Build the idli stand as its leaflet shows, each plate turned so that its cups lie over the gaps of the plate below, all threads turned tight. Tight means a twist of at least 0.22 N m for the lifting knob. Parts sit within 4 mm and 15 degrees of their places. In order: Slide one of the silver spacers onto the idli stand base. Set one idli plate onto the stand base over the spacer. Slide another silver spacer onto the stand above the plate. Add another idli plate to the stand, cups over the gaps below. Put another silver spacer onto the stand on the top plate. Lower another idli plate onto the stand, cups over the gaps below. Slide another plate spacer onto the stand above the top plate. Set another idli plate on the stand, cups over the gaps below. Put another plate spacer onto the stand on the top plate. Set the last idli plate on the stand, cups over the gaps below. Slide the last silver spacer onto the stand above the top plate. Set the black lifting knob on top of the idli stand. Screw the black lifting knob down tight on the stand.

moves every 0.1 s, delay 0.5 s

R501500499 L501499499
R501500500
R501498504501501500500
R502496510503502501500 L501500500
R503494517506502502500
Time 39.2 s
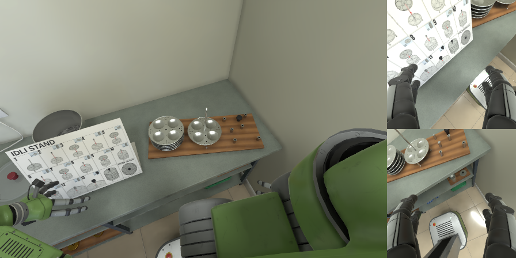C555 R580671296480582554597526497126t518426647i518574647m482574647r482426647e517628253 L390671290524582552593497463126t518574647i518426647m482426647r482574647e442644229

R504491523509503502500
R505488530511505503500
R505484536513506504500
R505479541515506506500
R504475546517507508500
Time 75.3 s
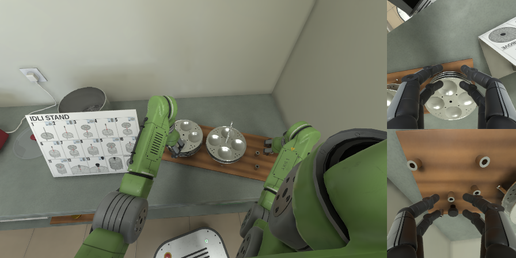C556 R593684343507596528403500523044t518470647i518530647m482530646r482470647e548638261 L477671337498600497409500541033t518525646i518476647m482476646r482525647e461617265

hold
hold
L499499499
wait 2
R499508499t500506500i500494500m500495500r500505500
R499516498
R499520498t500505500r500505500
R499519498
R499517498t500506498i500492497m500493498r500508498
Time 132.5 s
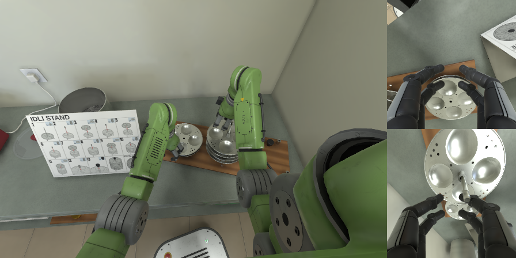C556 R530654365484598513475509404028t518478646i518522647m482522647r482478646e543620285 L476679338499600497410500543027t518522647i518478647m482478646r482522646e461621264

R486508513501481497500
R487509513501481497500
R487510514501481496500
R487512513501482496500
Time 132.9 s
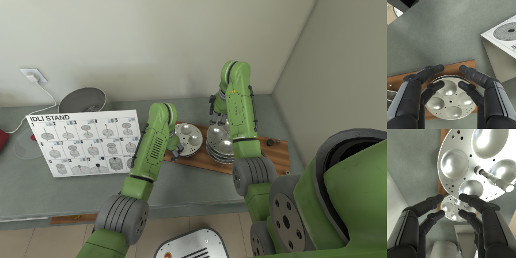C556 R525656370486599510500510400028t518478646i518522647m482522647r482478646e542618290 L476679338499600497410500543027t518522647i518478647m482478646r482522646e461621264

R486513513501481497500
R486514513501481497500
R486514513501481496500
R486514513501481496500
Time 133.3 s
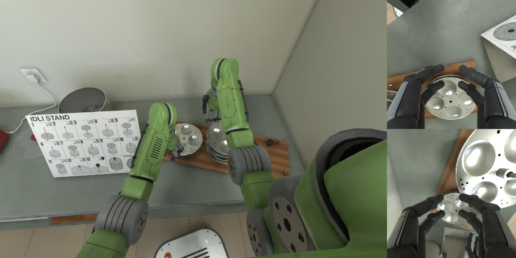C556 R519660376489599506531509405028t518478646i518522647m482522647r482478646e538615299 L476679337499600497410500543027t518522647i518478647m482478646r482522646e461621264

R487514513501481497500
R487515513501481497500
R487515513502481497500
R487514513502482496500
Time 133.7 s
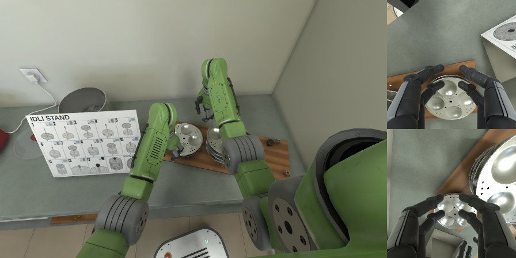C556 R514666382493600503555507417028t518478646i518522647m482522647r482478646e534613306 L476679337499600497410500543027t518522647i518478647m482478646r482522646e461621264

R487513511501483497500
R490510509501486498500
R493507506501490498500
R496503502501495499500
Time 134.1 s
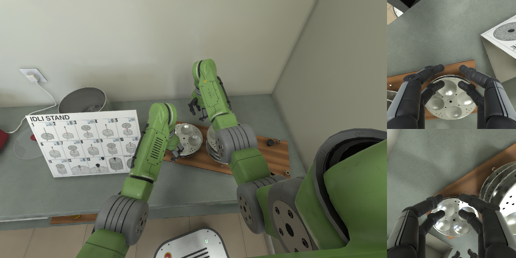C556 R509672387497600502574504433028t518478646i518522647m482522647r482478646e531611311 L476679337499600497410500543027t518522647i518478647m482478646r482522646e461621264

hold
hold
hold
hold
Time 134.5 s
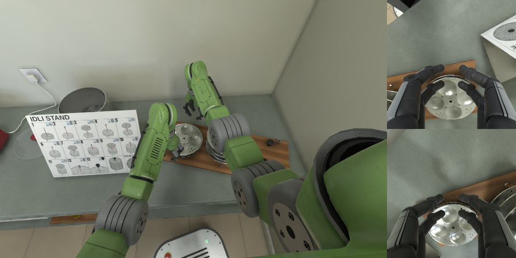C556 R504678392501600502588501453028t518478646i518522647m482522647r482478646e527608317 L477679337499600497410500543027t518522647i518478647m482478646r482522646e461621263

hold
hold
R500508499 L500509499
R500518498 L500518500
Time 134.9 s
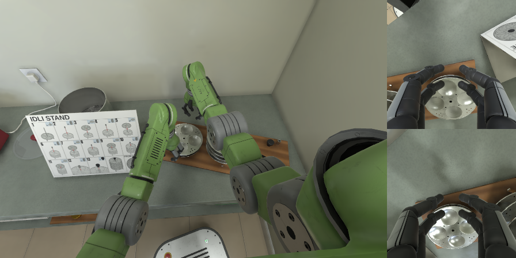C556 R503679393501600503590500457028t518478646i518522647m482522647r482478646e526607318 L477679337499600497410500543027t518522647i518478647m482478646r482522646e461621263

R500526498 L500527500
R500528498 L500528501
R500525498 L500526500
R499518497 L500519500
R498509496 L501510501
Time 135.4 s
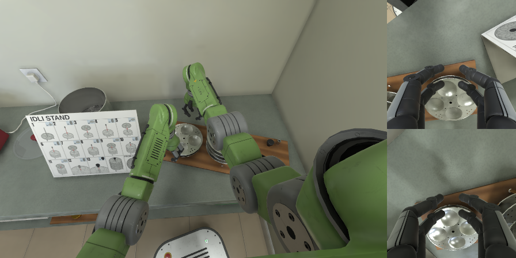C556 R503681394501600503590500457028t518478646i518522647m482522647r482478646e526607318 L477681337499600497410500543027t518522647i518478647m482478646r482522646e461622264

R498502494 L502503503
R498499494 L503499503
R498499494 L502499502
R498499495 L501499502
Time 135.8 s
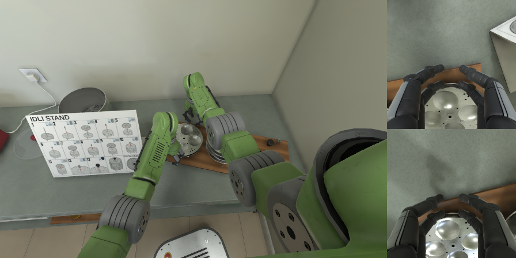C556 R503693393501600503590500456028t518478646i518522647m482522647r482478646e525610319 L477693338499600497410500543028t518522647i518478647m482478646r482522646e461625264

R498498496 L501499503
R499499496
L500497501
R499497496 L500495500
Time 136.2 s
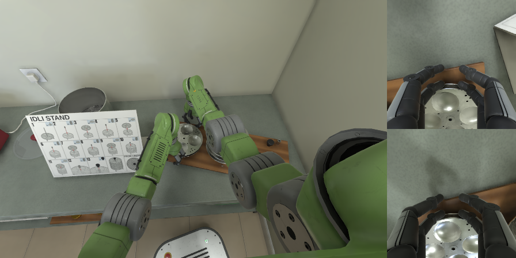C556 R502694392501600503590500456028t518478646i518522647m482522647r482478646e525611318 L478694339499600497410500543028t518522647i518478647m482478646r482522646e462625266

R499494497 L500493500
R499491497r500501500 L500490500
R499490496 L500488501
R499493496 Lm500501500
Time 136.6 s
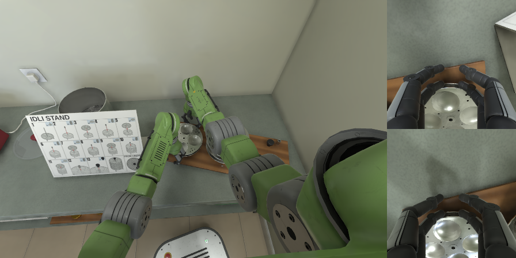C556 R502694391501600504590500456028t518478646i518522647m482522647r482478646e525612317 L478694340499600497410500543028t518522647i518478647m482478647r482522646e462625267

hold
Rr500501500 L500497500
R499499497
hold
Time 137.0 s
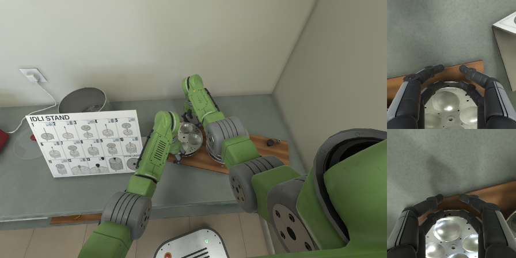C556 R502691391501600504590500457028t518478646i518522647m482522647r482478646e525612317 L478692340499600497410500544028t518522647i518478647m482478647r482522646e462625266

R500497497 L500496501
R500487496500501500500 L500485501500501500500
R501474495500502500500 L498472501500502500500m500502500
R503460494500504500500e502489495 L497458502501504500500e500494503
R505451493499506500500 L495450503501506500500
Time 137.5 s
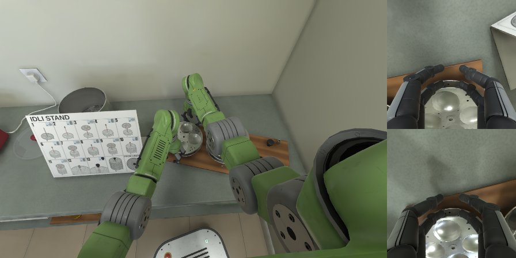C556 R502690391501600504590500457028t518478646i518522647m482522647r482478647e525612316 L478691340499600497410500543028t518522647i518478647m482478647r482522647e462624266

R505447493499507500500r500502500 L494446504500507500500
R505448493499508500500 L494445504500507500500r500499500
R508447492499508500500 L496445504500508500500m500502499
R511447491499509500500 L499446504500509500500
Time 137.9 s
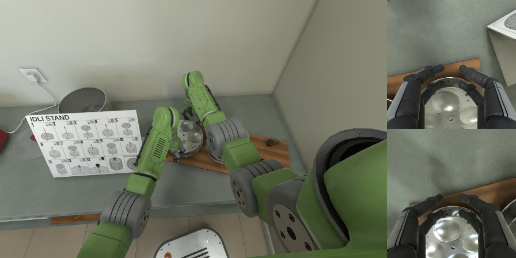C556 R503685391501600504590501455028t518478646i518522647m482522647r482478647e526612315 L478686340499600496411500545028t518522647i518478647m482478647r482522647e462623266

R518452488498510500500m500499499 L504450503499510500500
R524458486498511500500 L510456502499511500500r500498500
R530468484498512500500r500502499 L515465502500512501500
R533476483499512500500m500499500 L519474501500512500500
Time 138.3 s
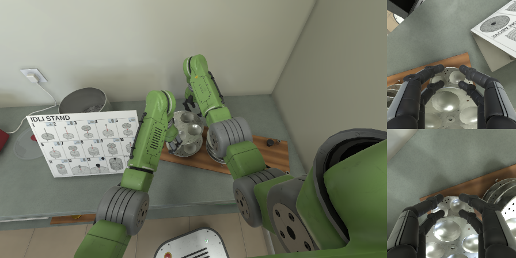C556 R505666390501600505585501447028t518478646i518522647m482522647r482478647e527606313 L475666342498600498415500553028t518522647i518478647m482478647r482522647e461617268

R536484482499512500500 L523482500500511500500
R538490481499511499500 L526488500500511500500
R540495481498511499500 L528493500500512500500
R540498480498512500500 L530496500500512499500
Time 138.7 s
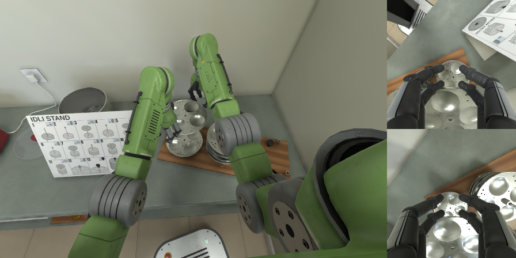C556 R514644386502600504575501434028t518478646i518522647m482522646r482478647e533598309 L477645343498600497425500566028t518522647i518478647m482478647r482522647e463602272

R540499480499512500500 L531498500501511499500
R540499479499512500500m500499500 L532499500501512499500
R540499478499511500500e514506487 L532498500501512499500
R540499479499511500500r500503499e514510489 L532497500500511499500e516486506
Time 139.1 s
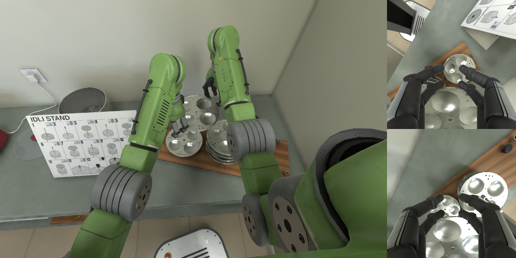C556 R528639380502600504565502424028t518478646i518522647m482522646r482478647e538598304 L485639344497600498435500576028t518522647i518478647m482478647r482522647e466598273

R538500479499511500500 L532498500500511500500e516485507
R535500481499511500500 L531498501501511499500m500503499r500499499e516490507
R526507484499509500500 L524506500501508499500e513499504
R516510489499506500500m500499500e504504497 L516508499501505499500e508503503
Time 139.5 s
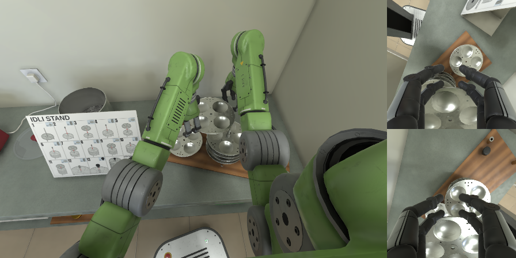C556 R545639373503600503551501414028t518478646i518522647m482522646r482478647e544599297 L497639344497600498448500586028t518522647i518478647m482478647r482522647e472597275

R506509493 L508507499
hold
Rm500498500
Re499507502
